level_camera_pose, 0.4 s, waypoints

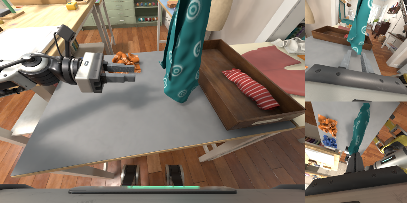R 82 -40 278, -41 91 -8, 63 22 -74, 2. L -63 199 253, 97 18 16, 17 0 -99, 30. Base. Head 0 53. Camera 352, 0 80 61, 100 0 0
R520490320459591492563522426002 L484550313597518516517500401030 B500500500 E500500

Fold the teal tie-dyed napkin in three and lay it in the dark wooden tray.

R520490321459591492579532448005 L485549313597519516517500401030
